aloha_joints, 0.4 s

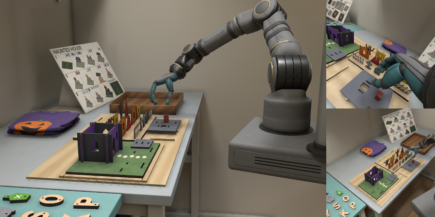R joints 69 49 52 94 15 47 -56, 501 -89 104, -15 44 -88, 91 41 5, 30, tips 13 18 105, 18 61 105, 3 61 105. Torso joints 520. Base. Camera -111 1166 415, 42 -88 -23, -90 -43 -1
[1.202, 0.849, 0.900, 1.645, 0.267, 0.815, -0.978, 0.37, 0.013, 0.018, 0.105, 0.018, 0.061, 0.105, 0.003, 0.061, 0.105, 0.520, 0.000, 0.000, 0.000]

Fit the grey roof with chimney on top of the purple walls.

[1.225, 0.894, 0.832, 1.643, 0.282, 0.748, -0.942, 0.37, 0.013, 0.018, 0.105, 0.018, 0.061, 0.105, 0.004, 0.061, 0.105, 0.520, 0.000, 0.000, 0.000]
